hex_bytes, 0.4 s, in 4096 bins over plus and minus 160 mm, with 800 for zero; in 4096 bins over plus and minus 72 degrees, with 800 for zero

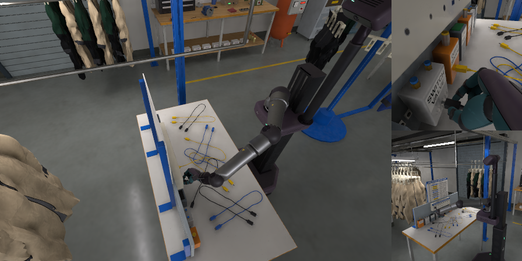R -51 1030 488, -57 80 -19, -32 0 95, 1, tips 15 36 123, 16 60 125, 6 45 63, -10 43 57, -22 42 51. Base. Camera 1087, 1 76 65, 100 -1 0

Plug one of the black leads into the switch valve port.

82A7FB822800800800FF880A8467CC8137BA7B98047FF7EE7F38007F57F97FE7F3800800800
